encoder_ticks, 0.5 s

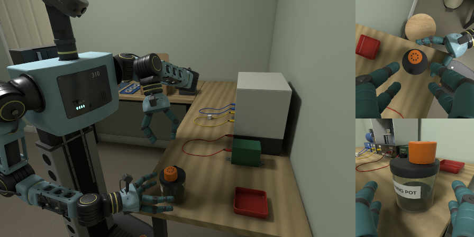R joints -20 6 -8 111 82 -50 8, 419 -26 844, 51 85 -15, 86 -52 0, 112, tips 19 -66 131, 19 66 131, -19 66 131, -19 -66 131. L joints 72 29 -63 124 -112 101 -61, 410 22 1023, 32 -20 -92, -81 -57 -15, 46, tips 19 31 131, 19 -31 132, -19 -31 132, -19 31 132. Torso joints 683. Base. Camera 774 -462 1364, -49 77 -42, 85 52 -4
1824,2121,1956,3308,2977,1482,2134,112,19,-66,131,19,66,131,-19,66,131,-19,-66,131,2872,2376,1331,3463,769,3195,1354,46,19,31,131,19,-31,132,-19,-31,132,-19,31,132,683,0,0,2048

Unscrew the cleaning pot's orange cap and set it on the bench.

1882,2079,1912,3240,2950,1512,2123,86,19,-49,132,19,50,132,-19,50,132,-19,-50,132,2947,2285,1238,3245,876,3199,727,46,19,31,131,19,-31,132,-19,-31,132,-19,31,132,683,0,0,2048
